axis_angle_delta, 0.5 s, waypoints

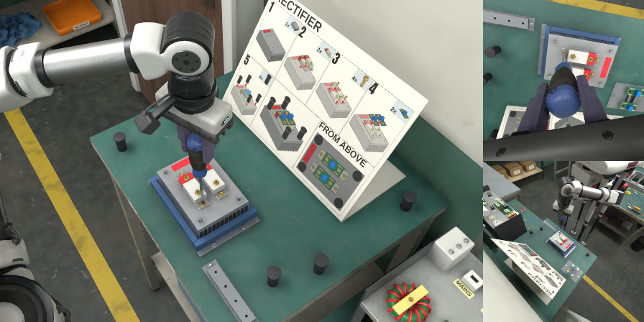R 558 222 242, -1 1 -100, -57 82 1, 33. Base. Camera 430 -288 906, 23 55 -80, 93 -38 0

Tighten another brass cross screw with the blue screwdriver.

position: 0.3 -0.1 0.0; rotation: 0.01 -0.01 1.00 68.4; gripper: 2.4
base: 0.0 0.0 0.0
